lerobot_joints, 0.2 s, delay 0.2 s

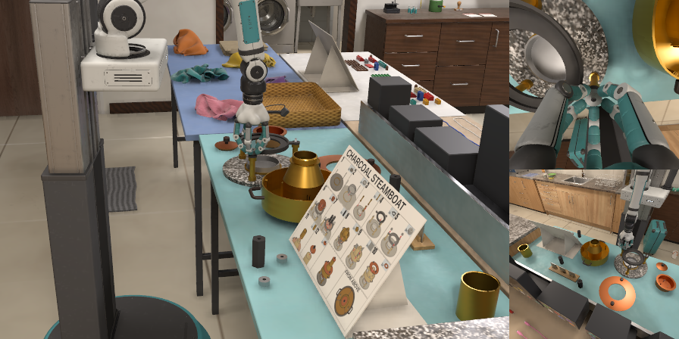R joints -15 45 126 3 9 155, 425 100 123, 0 1 -100, -80 -60 0, 24, tips 0 -23 148, 20 -5 148, 12 15 147, -11 15 147, -21 -6 147. Torso joints 860. Base. Camera 324 -1762 847, 5 92 -39, 100 -5 2
{"j1.pos": -14.9, "j2.pos": 45.0, "j3.pos": 126.2, "j4.pos": 2.8, "j5.pos": 8.8, "j6.pos": 155.4, "grip.pos": 15, "thumb_x.pos": 0.0, "thumb_y.pos": -22.5, "thumb_z.pos": 147.6, "index_x.pos": 20.3, "index_y.pos": -5.3, "index_z.pos": 147.5, "middle_x.pos": 11.7, "middle_y.pos": 15.3, "middle_z.pos": 147.1, "ring_x.pos": -11.1, "ring_y.pos": 15.3, "ring_z.pos": 146.8, "little_x.pos": -20.7, "little_y.pos": -5.7, "little_z.pos": 147.0, "t1.pos": 860.1, "forward.pos": 0.0, "left.pos": 0.0, "turn_left.pos": 0.0}

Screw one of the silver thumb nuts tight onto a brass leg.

{"j1.pos": -15.2, "j2.pos": 45.1, "j3.pos": 126.0, "j4.pos": 0.2, "j5.pos": 9.2, "j6.pos": 110.0, "grip.pos": 22, "thumb_x.pos": 0.0, "thumb_y.pos": -26.5, "thumb_z.pos": 146.6, "index_x.pos": 25.3, "index_y.pos": -8.8, "index_z.pos": 146.5, "middle_x.pos": 14.7, "middle_y.pos": 20.4, "middle_z.pos": 146.6, "ring_x.pos": -14.3, "ring_y.pos": 20.4, "ring_z.pos": 146.6, "little_x.pos": -23.7, "little_y.pos": -7.1, "little_z.pos": 146.5, "t1.pos": 860.1, "forward.pos": 0.1, "left.pos": -0.1, "turn_left.pos": 0.0}
